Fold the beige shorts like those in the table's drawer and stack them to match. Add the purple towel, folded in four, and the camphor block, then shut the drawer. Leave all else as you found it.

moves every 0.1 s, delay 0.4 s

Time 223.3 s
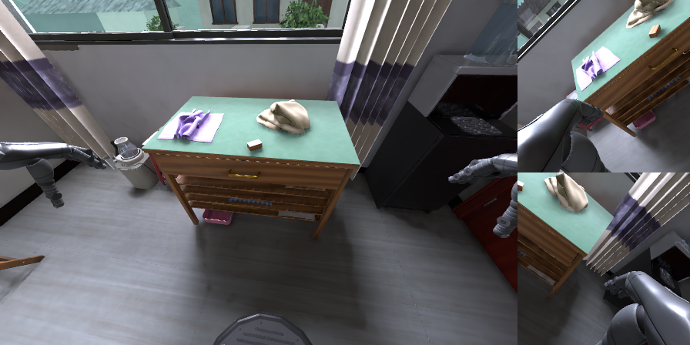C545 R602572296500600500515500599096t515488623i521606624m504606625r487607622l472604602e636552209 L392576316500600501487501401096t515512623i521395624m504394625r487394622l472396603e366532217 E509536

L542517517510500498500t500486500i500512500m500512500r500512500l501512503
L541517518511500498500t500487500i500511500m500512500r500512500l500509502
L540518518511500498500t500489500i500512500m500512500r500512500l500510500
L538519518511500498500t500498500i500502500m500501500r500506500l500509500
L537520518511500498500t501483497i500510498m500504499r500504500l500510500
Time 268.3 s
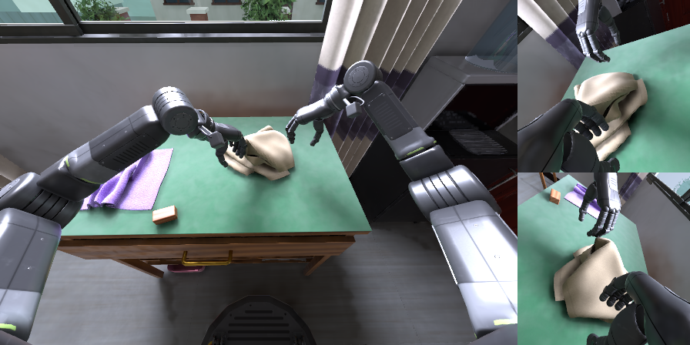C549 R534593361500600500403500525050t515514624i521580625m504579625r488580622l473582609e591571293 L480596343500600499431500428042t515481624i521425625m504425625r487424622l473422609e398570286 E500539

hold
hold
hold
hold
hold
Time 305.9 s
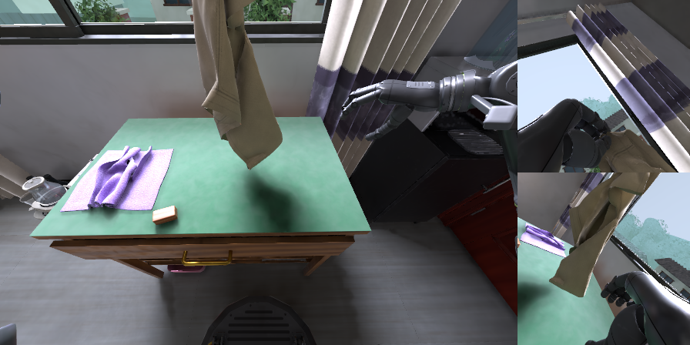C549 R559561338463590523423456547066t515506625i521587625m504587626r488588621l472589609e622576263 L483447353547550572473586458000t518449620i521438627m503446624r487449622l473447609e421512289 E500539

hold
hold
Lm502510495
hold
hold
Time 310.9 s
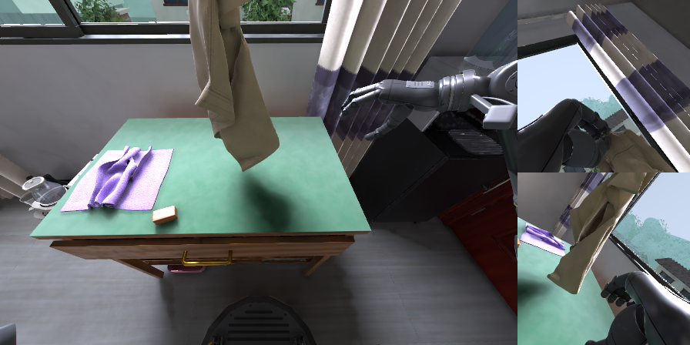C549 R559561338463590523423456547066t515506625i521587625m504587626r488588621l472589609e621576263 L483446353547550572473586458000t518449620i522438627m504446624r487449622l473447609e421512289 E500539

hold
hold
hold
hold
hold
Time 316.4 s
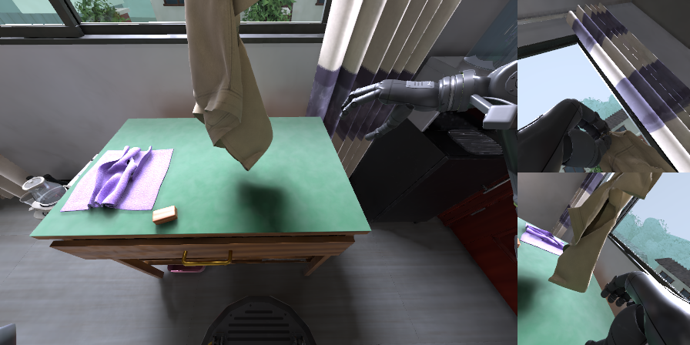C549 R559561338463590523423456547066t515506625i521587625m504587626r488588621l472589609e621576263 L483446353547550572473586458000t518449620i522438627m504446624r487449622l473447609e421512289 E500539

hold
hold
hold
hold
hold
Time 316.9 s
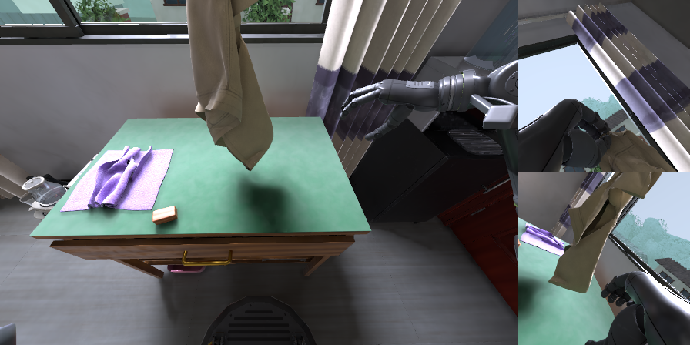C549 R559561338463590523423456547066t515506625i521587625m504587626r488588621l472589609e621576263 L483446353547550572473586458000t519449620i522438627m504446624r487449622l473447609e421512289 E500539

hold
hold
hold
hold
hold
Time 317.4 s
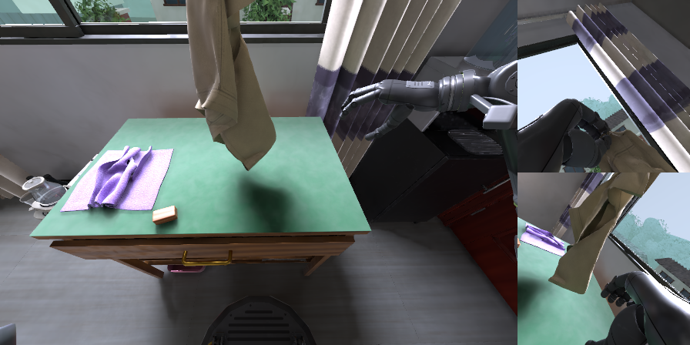C549 R559561338463590523423456547066t515506625i521587625m504587626r488588621l472589609e621576263 L483446353547550572473586458000t519449620i522438627m504446624r487449622l473447609e421512289 E500539

hold
hold
hold
hold
hold
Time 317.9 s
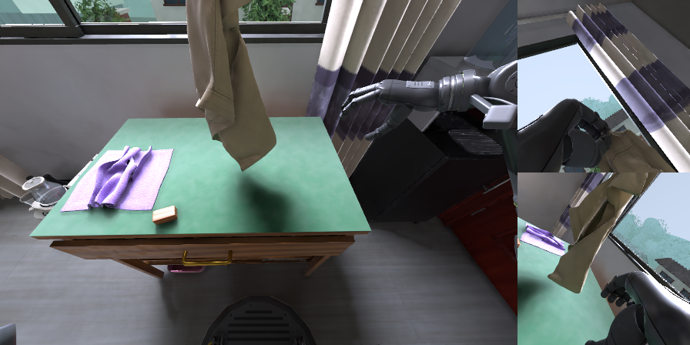C549 R559561338463590523423456547066t515506625i521587625m504587626r488588621l472589609e621576263 L483446353547550572473586458000t519449620i522438627m504446624r487449622l473447609e421512289 E500539

hold
hold
hold
hold
hold
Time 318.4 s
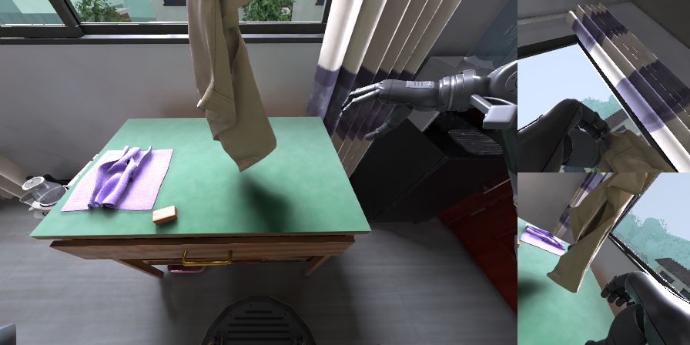C549 R559561338463590523423456547066t515506625i521587625m504587626r488588621l472589609e621576263 L483446353547550572473587458000t519449620i522438627m504446624r487449622l473447609e421512289 E500539

hold
hold
hold
hold
hold
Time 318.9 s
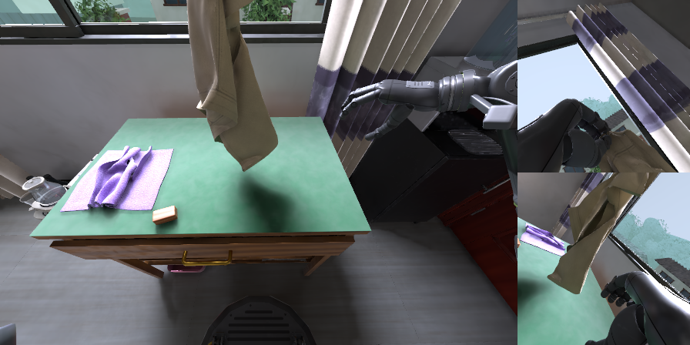C549 R559561338463590523423456547066t515506625i521587625m504587626r488588621l472589609e621576263 L483446353547550572473586458000t519449620i522438627m504446624r487449622l473447609e421512289 E500539

hold
hold
hold
hold
hold
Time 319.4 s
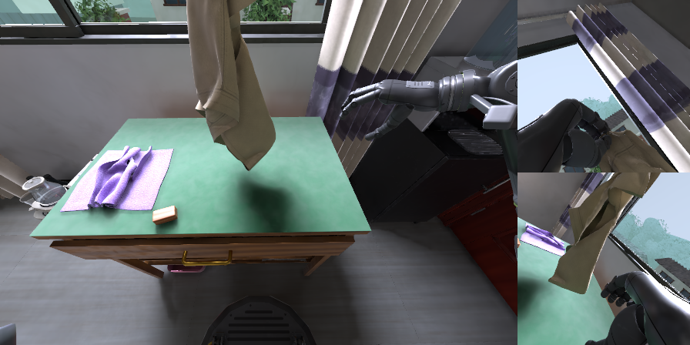C549 R559561338463590523423456547066t515506625i521587625m504587626r488588621l472589609e621576263 L483446353547550572473587458000t519449620i522438627m504446624r487449622l473447609e421512289 E500539

hold
hold
hold
hold
hold
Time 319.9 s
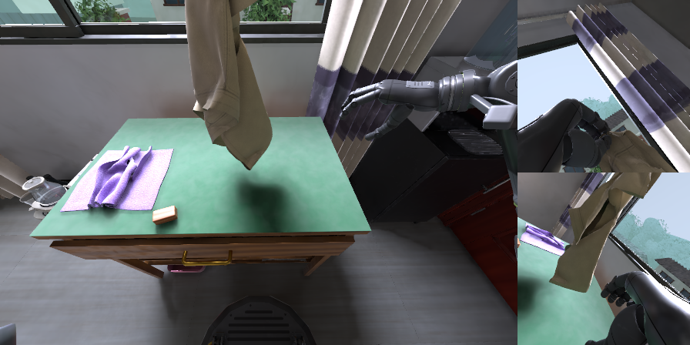C549 R559561338463590523423456547066t515506625i521587625m504587626r488588621l472589609e621576263 L483446353547550572473587458000t519449620i522438627m504446624r487449622l473447609e421512289 E500539

hold
hold
hold
hold
hold
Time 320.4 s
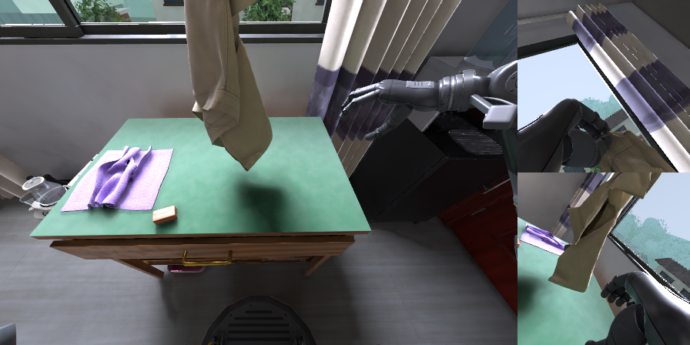C549 R559561338463590523423456547066t515506625i521587625m504587626r488588621l472589609e621576263 L483446353547550572473587458000t519449620i522438627m504446624r487449622l473447609e421512289 E500539

hold
hold
hold
hold
hold
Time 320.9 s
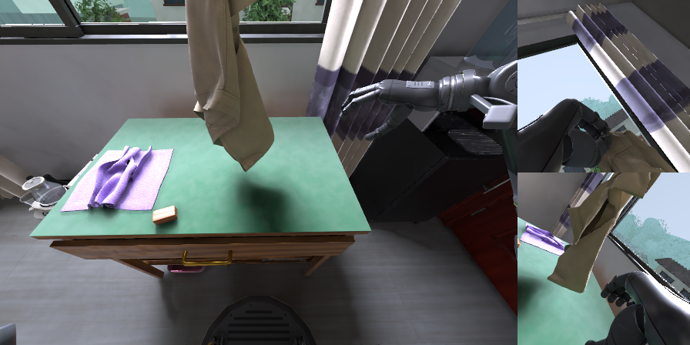C549 R559561338463590523423456547066t515506625i521587625m504587626r488588621l472589609e621576263 L483446353547550572473587458000t519449620i522438627m504446624r487449622l473447609e421512289 E500539

hold
hold
hold
hold
hold
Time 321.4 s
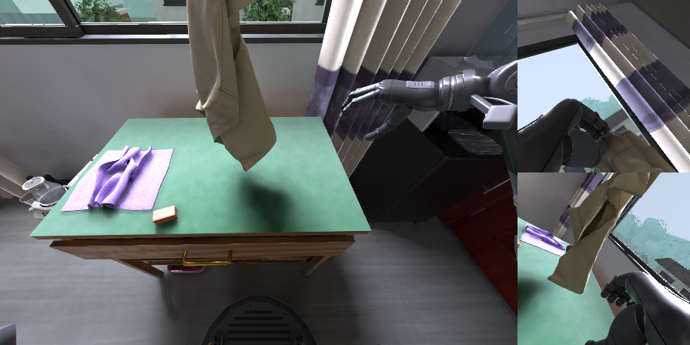C549 R559561338463590523423456547066t515506625i521587625m504587626r488588621l472589609e621576263 L483446353547550572473587458000t519449620i522438627m504446624r487449622l473447609e421512289 E500539

hold
hold
hold
hold
hold
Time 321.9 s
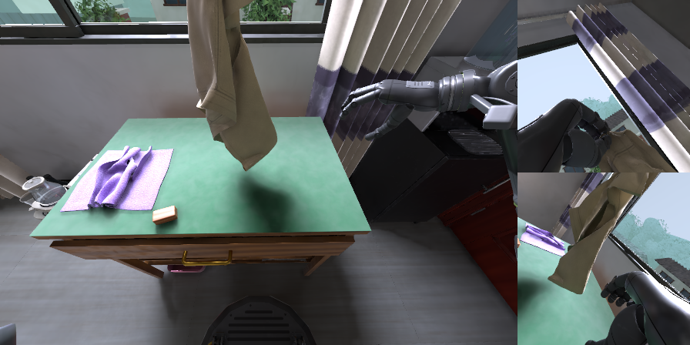C549 R559561338463590523423456547066t515506625i521587625m504587626r488588621l472589609e621576263 L483446353547550572473587458000t519449620i522437627m504446624r487449622l473447609e421512289 E500539

hold
hold
hold
hold
hold
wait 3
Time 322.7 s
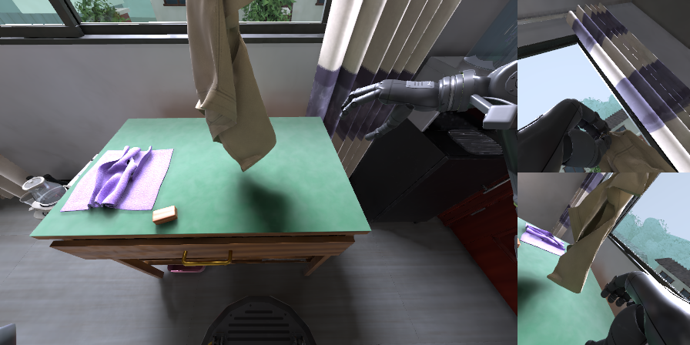C549 R559561338463590523423456547066t515506625i521587625m504587626r488588621l472589609e621576263 L483446353547550572473587458000t519449620i522437627m504446624r487449622l473447609e421512289 E500539

hold
hold
hold
hold
hold
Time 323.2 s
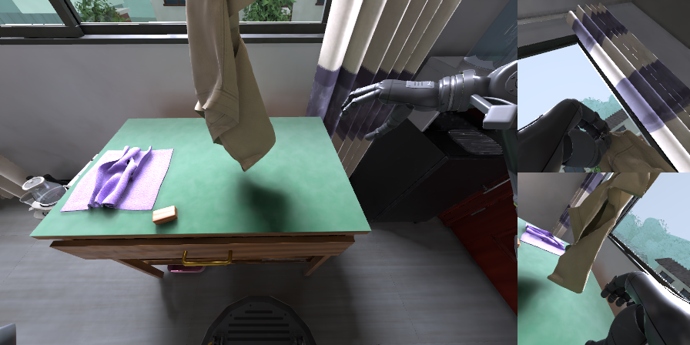C549 R559561338463590523423456547066t515506625i521587625m504587626r488588621l472589609e621576263 L483446353547550572473587458000t519449620i522437627m504446624r487449622l473447609e421512289 E500539

hold
hold
hold
hold
hold
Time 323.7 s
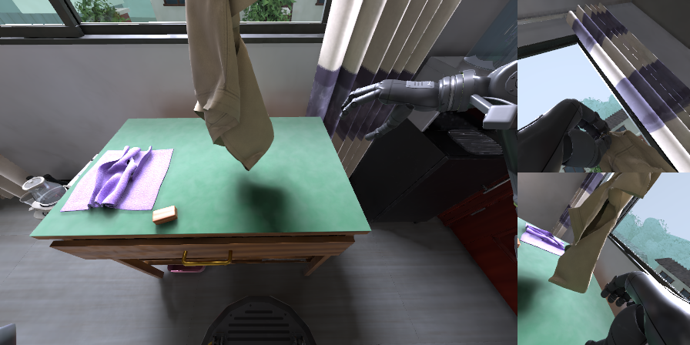C549 R559561338463590523423456547066t515506625i521587625m504587626r488588621l472589609e621576263 L483446353547550572473587458000t519449620i522437627m504446624r487449622l473447609e421512289 E500539

hold
R497498495502499498500t500501500i500497500m500498500r500497500l500499500 L499499500e499499499
R494497492505497495500t500503500m500499499l500498500 L499499502e498499498
R491496488508495493500t501513499i500493500m500496499 L499500504
R488495487509493492500t501500500i500499500m500499500 L499500504
R487495486510493491500t500509499i500495500m500496500 L500501505
R486495487510493491500t500495500i500502500m500500501 L500502505
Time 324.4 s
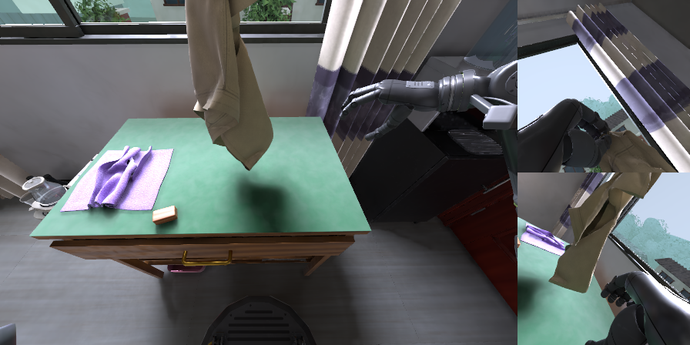C549 R558561338463590523422457546065t515506625i521587625m504587626r488587621l472589609e622576263 L483447353547550572473586458000t519449620i522437627m504446624r487449622l473447609e421512289 E500539

R484495487510493491500i500502500 L500502505
R483495488510493491500 L499502505
R482495488510493491500t500498500 L499502505
R482496489510493491500 L499503505
R481496490509493492500m500500499 L500503505
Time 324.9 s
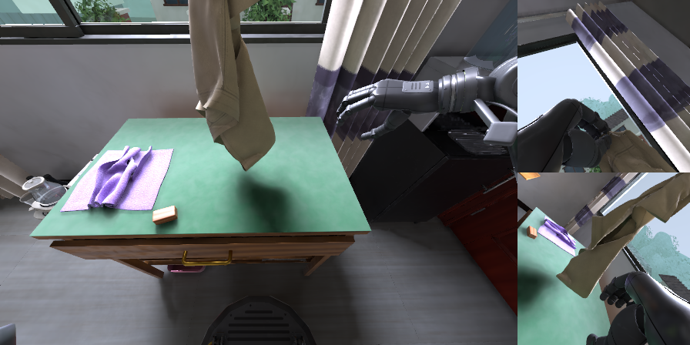C549 R554559332473590534413462531052t515514624i521581625m504583625r488585621l472587609e622575263 L483448357547550572473586458000t519449620i522437627m504446624r487449622l473447609e421512289 E500539

R480497490509493492500 L500504505
R479497490510493492500 L500504505501500500500
R478497491510493491500 L500504505
R478497491510493491500 L500504505
R478497492510493491500 L500504505
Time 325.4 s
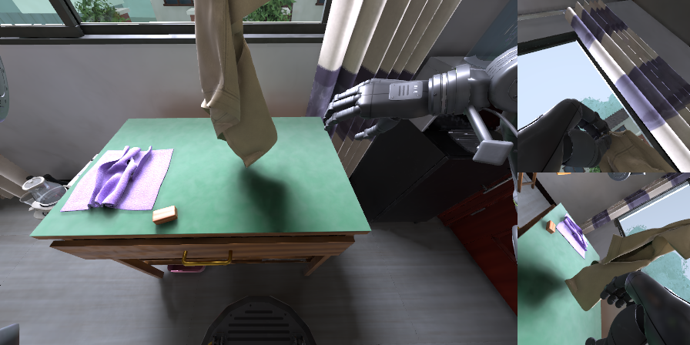C549 R546558328482587547405472514059t515509624i521584625m504584626r488585621l472587609e620574267 L484450360547550572473586458000t519449620i522437627m504446624r487449622l473447609e422513290 E500539

R478498492510493491500 L501504505
R478499492510494491500 L501504504
R478499493510494492500 L501505504
R477499493510495493500 L500505504
R476500494510497496500 L501505505
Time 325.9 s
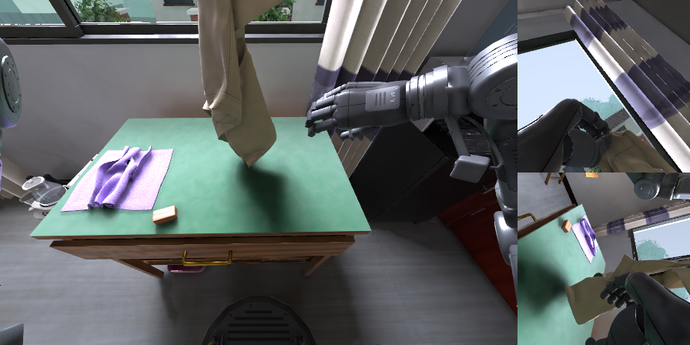C549 R536557324488580559401486499059t515509624i521584625m504584625r488585621l472587609e616572274 L484453363547550573473587458000t519449620i522437627m504446624r487449622l473447609e422515291 E500539

R475500495510500499500 L501505504
R473500495510502500500 L502506504
R471500495511502501500 L501507504
R469500496511502501500 L501508505
R468500498510502501500 L501508504
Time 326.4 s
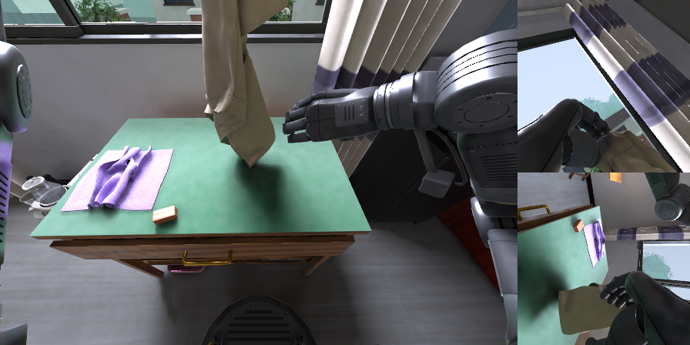C549 R525556322492570571401500489059t515510624i521584625m504584625r488585621l472587609e609570281 L485456367547550573473587459000t519449620i522437627m504446624r487449622l473447609e423518292 E500539

R467500499510502501500 L502508504
R465500499511502501500 L501509504
R464501499511502501500 L501510504
R464500500511502500500 L501509504
R467500500509502500500 L501509504
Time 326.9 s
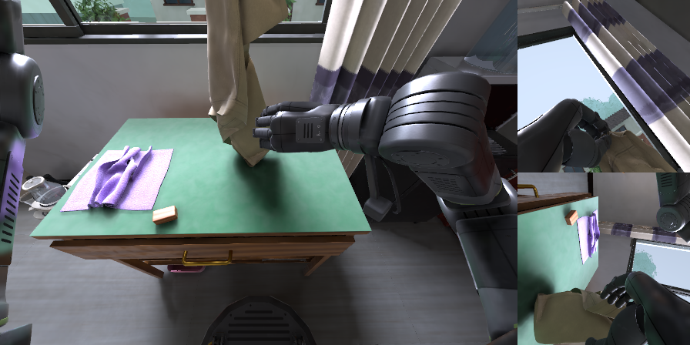C549 R510556321494556583400500493059t515509624i521584625m504584625r488585621l472587609e599571288 L486460370547550573473587459000t519449620i522437627m504446624r487449622l473447609e423521294 E500539

R472500500508502501500 L501507503
R479500500506501501500 L502505501
R485500500505501500500 L502503500
R492499500503500500500 L501501499
hold
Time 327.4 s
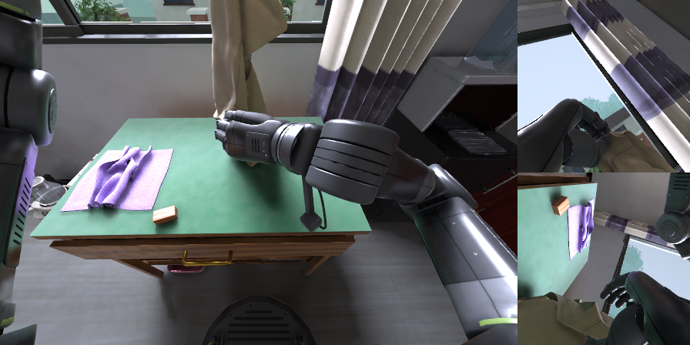C549 R493556321497541591400501497059t515510624i521584625m504584625r488585621l472587609e583573296 L487466373547550573473587459000t519449620i522437627m504446624r487449622l473447609e423525295 E500539

hold
L501498498
hold
hold
hold
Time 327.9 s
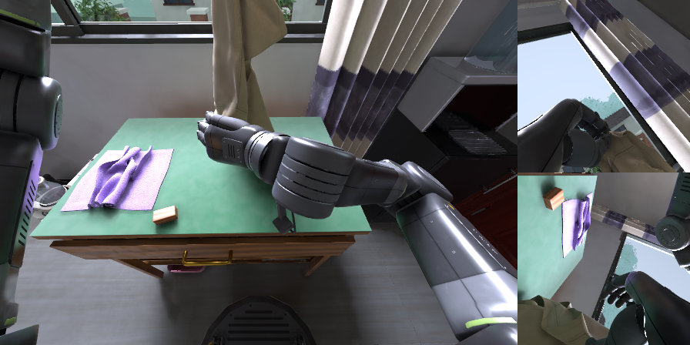C549 R486557322498534594400500498059t515510624i521584625m504584625r488585621l472587609e576574298 L487468374547550573473587458000t519449620i522437627m504446624r487449622l473447609e423526296 E500539

hold
R501498499 L502498498
hold
hold
R501499499
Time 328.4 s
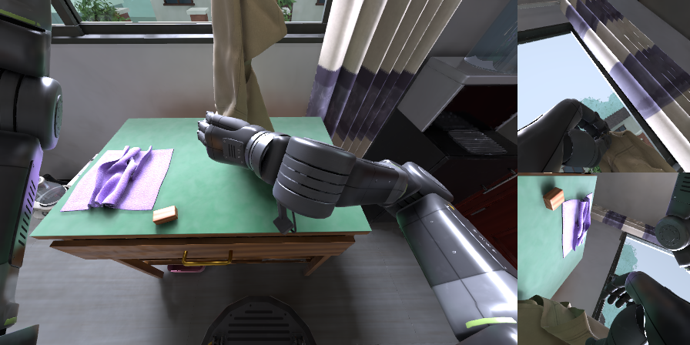C549 R486557322498534594400500498059t515510624i521584625m504584625r488585621l472587609e576574298 L487468374547550573473587459000t519449620i522437627m504446624r487449622l473447609e422526296 E500539

hold
hold
hold
hold
hold
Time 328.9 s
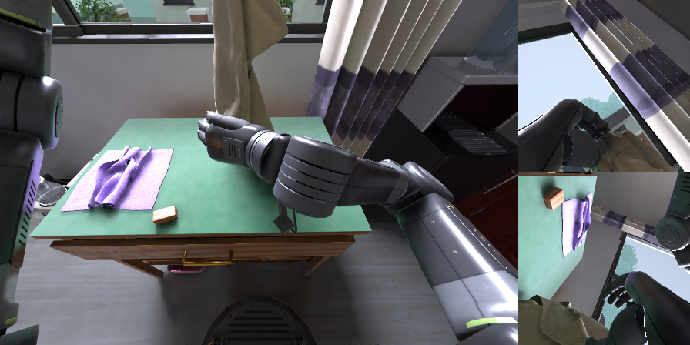C549 R487556322498534594400500498059t515510624i521584625m504584625r488585621l472587609e576574298 L488468374547550573473587459000t519449620i522437627m504446624r487449622l473447609e423526296 E500539

hold
hold
hold
hold
hold
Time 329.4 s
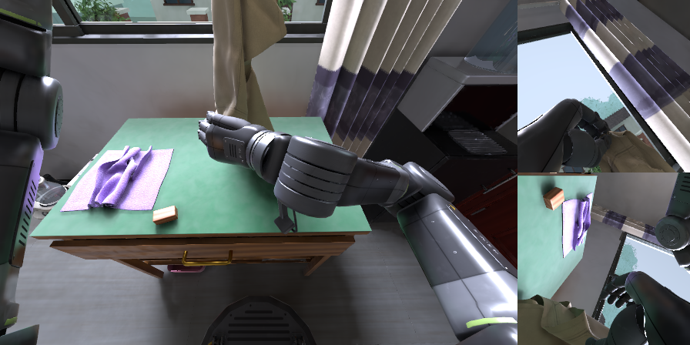C549 R487556322498534594400500498059t515510624i521584625m504584625r488585621l472587609e576574298 L488468374547550573473587459000t519449620i522437627m504446624r487449622l473447609e423526296 E500539

hold
hold
hold
hold
hold
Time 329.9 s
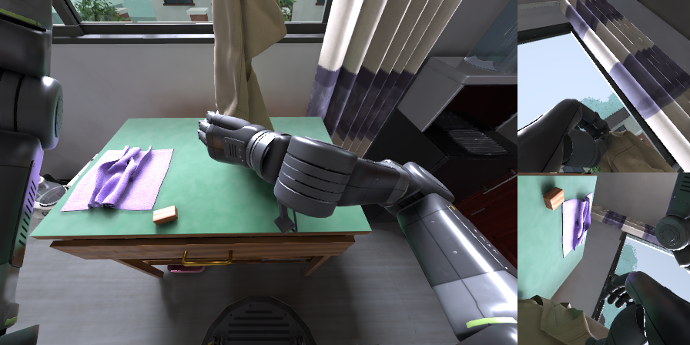C549 R487556322498534594400500498059t515510624i521584625m504584625r488585621l472587609e576574298 L488468374547550573473587459000t519449620i522437627m504446624r487449622l473447609e423526296 E500539

hold
hold
hold
hold
hold
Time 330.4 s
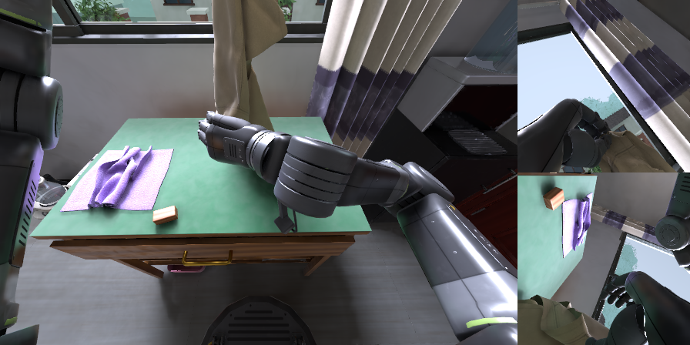C549 R487556322498534594400500498059t515510624i521584625m504584625r488585621l472587609e576574298 L488468374547550573473587459000t519449620i522437627m504446624r487449622l473447609e423526296 E500539

R498498500500502503500
R495498501499504507500
R492498504498507510500
R491498506498508512500
R491498508499509513500
R492498509499509513500
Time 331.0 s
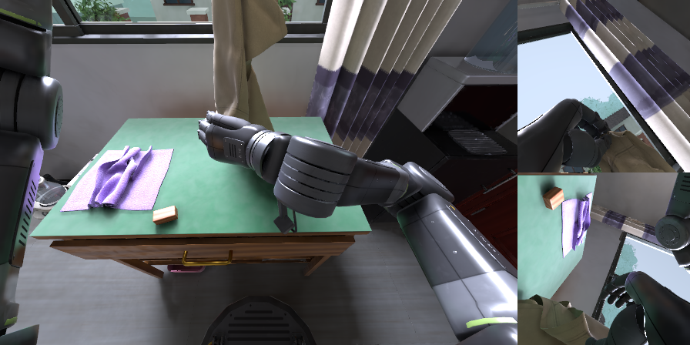C549 R486556322498534594400499498059t515509624i521584625m504584625r488585621l472587609e576574298 L488468374547550573473587459000t519449620i522437627m504446624r487449622l473447609e423526296 E500539

R493498511498508513500
R494497512498508513500
R495498513498509513500
R495498513499509513500
R496498514499508513500
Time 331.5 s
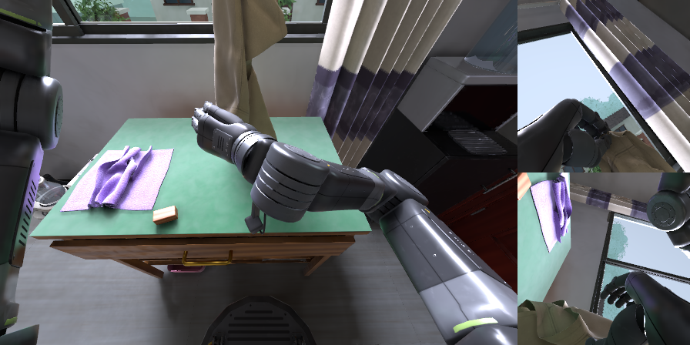C549 R482556326504537593403479512059t515510624i521584625m504584625r488585621l472587609e568580298 L488468374547550573473587458000t519449620i522437627m504446624r487449622l473447609e423526296 E500539

R497498514499508513500
R498498514498508512500
R499499515499507511500
R500501517499505507500
R502505518e505501499
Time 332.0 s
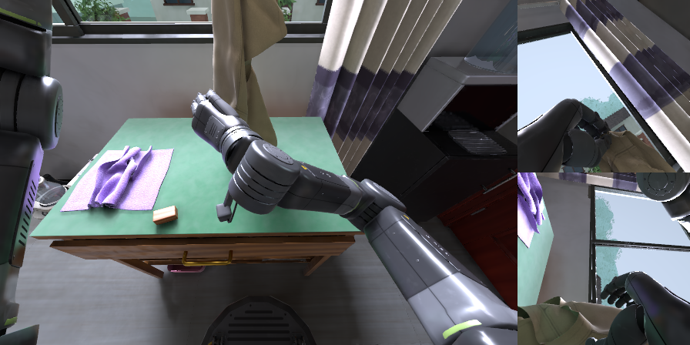C549 R480556333508542590413459527059t515510624i521584625m504584625r488585621l472587609e561586296 L488468374547550573473587459000t519449620i522437627m504446624r487449622l473447609e423526296 E500539

R503508521
R504511523 Li497531486
R504512521
R504511519 Li497531486l500501500
R504509514 L501498498r500501500
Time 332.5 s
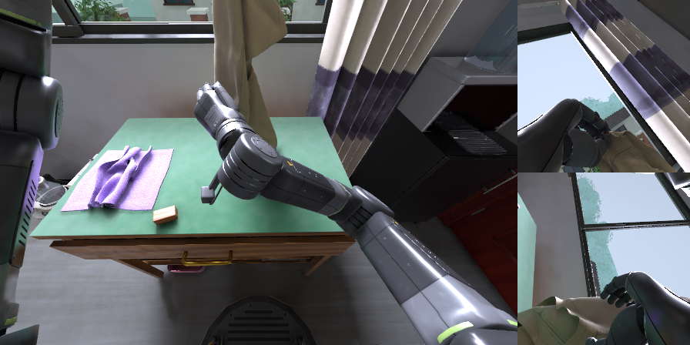C549 R479557341510546588423447536059t515510624i521584625m504584625r488585621l472587609e558590294 L488468374547550573473587459000t519449620i522437627m504446624r487449622l473447609e423526296 E500539

R503506510
R502502505
hold
hold
hold
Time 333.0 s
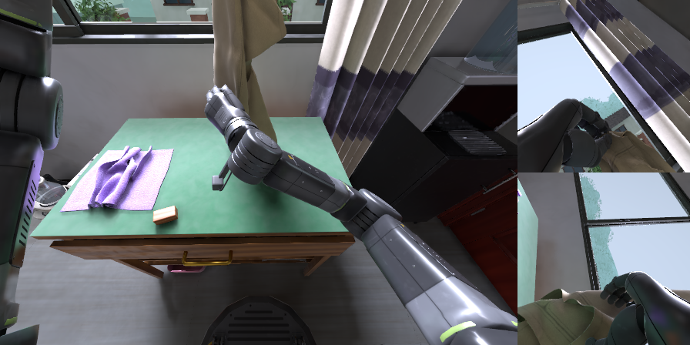C549 R480563352511546588423448536059t515510624i521584625m504584625r488585621l472587609e562591293 L488468374547550573473587458000t519449620i523437627m504446625r487449622l473448609e423526296 E500539

hold
R500499500501499500500t500503500i500497500m500498500r500497500l500497500
R500500501t500506500i500495500m500495500r500495500l500495500
Ri500495500r500495500
R501499500t500505500i500495500m500495500r500495500l500496500
Rt500504500i500495500m500495500r500495500l500496500
Rt500504500i500495500r500495500l500495500
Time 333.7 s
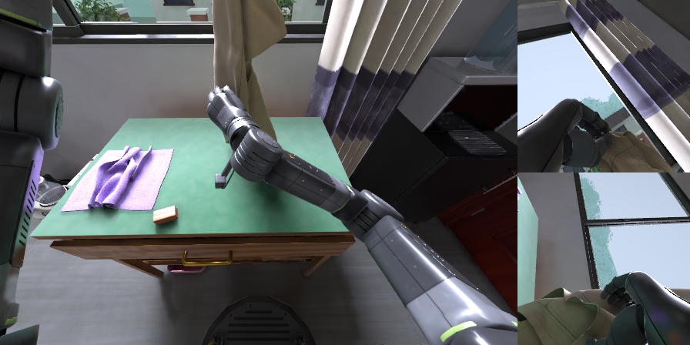C549 R481564354510545589423447535057t515511624i521583625m504583625r488583621l472585609e562592293 L488468374547550573473587459000t519449620i522437627m504446625r487450622l473448609e423526296 E500539

Rt500504500i500495500m500496500r500495500l500496500
Rt500504500i500495500m500496500r500495500l500495500
Rt499504500i500495500m500496500r500495500l500495500
Rt499504500i500496500m500496500r500495500l500495500
Rt500504500i500496500m500496500r500495500l500495500
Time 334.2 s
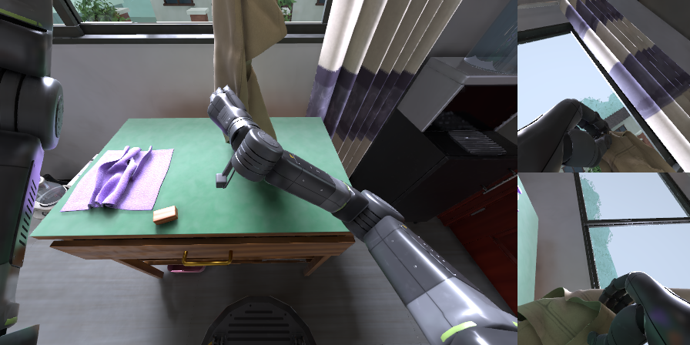C549 R481564354510545589423447535042t516518624i521575625m504575625r488575621l472578609e563592293 L488468374547550573473587459000t519449620i522437627m504446625r487450622l473448609e423526296 E500539

Rt500504500i500496500m500496500r500495500l500495500
Rt500504500i500496500m500496500r500495500l500495500
Rt500504500i500496500m500496500r500495500l500495500
Rt500504500i500495500m500496500r500495500l500495500
Rt500505500i500495500m500496500r500495500l500495500
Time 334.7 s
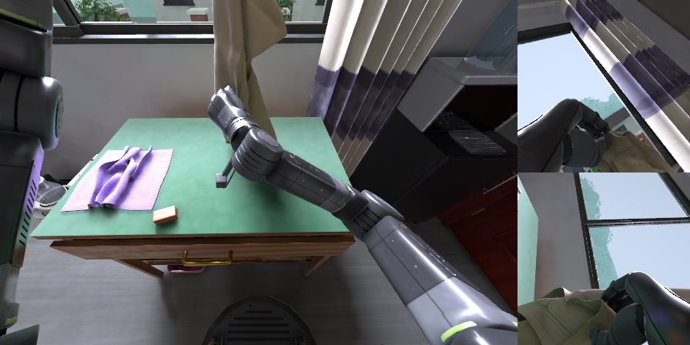C549 R481564354510545589423447535030t515524624i521568625m504569625r488568621l472571609e563592293 L488468374547550573473587459000t519449620i522437627m504446625r487450622l473448609e423526296 E500539

Rt500505500i500495500m500496500r500495500l500495500
Rt500505500i500495500m500496500r500495500l500495500
Rt500505500i500495500m500496500r500495500l500494500
Rt500505500i500495500m500496500r500495500l500494500
Rt500505500i500495500m500496500r500495500l500494500
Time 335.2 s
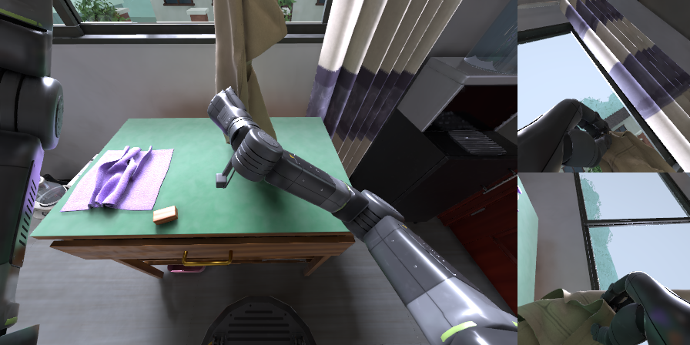C549 R481564354510545589423447535017t515530624i521561625m504563625r488560622l472563609e563592293 L488468374547550573473587459000t519449620i522437627m504446625r487450622l473448609e423526296 E500539

Rt500505500i500495500m500496500r500495500l500494500
Rt500505500i500494500m500495501r500495500l500494500
Rt500506500i500494499m500495500r500495500
Rt500508499i500494498m500495500
Rt500507499i500496499m500494500
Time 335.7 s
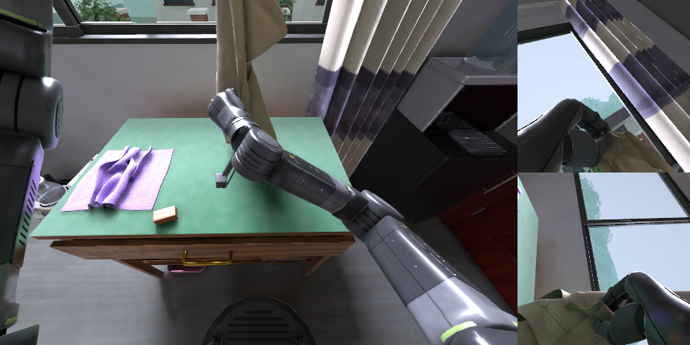C549 R481564354510545589423447535004t515536625i521554626m504557625r488553622l472554610e563592293 L488468374547550573473587459000t519449620i522437627m504446625r487450622l473448609e423526296 E500539

Rt500504499m500494500
Rt502521492i498488495m501495497
Rt504538481i497478490m501491493
Rt507550470i496472485m501488491
hold
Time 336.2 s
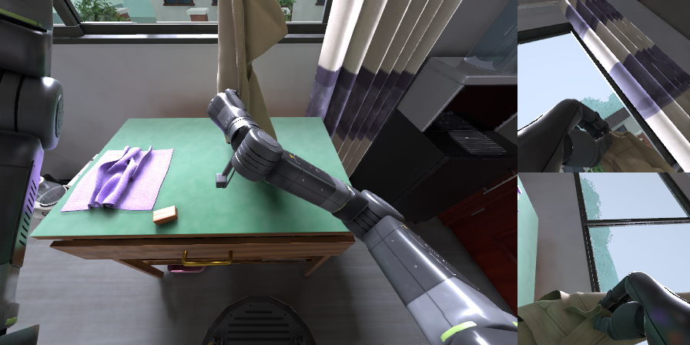C549 R481564354510545589423447535000t515537626i522552626m504551627r488548622l472549610e563592293 L488468374547550573473587459000t519449620i522437627m504446625r487450622l473448609e423526296 E500539

hold
hold
hold
hold
hold
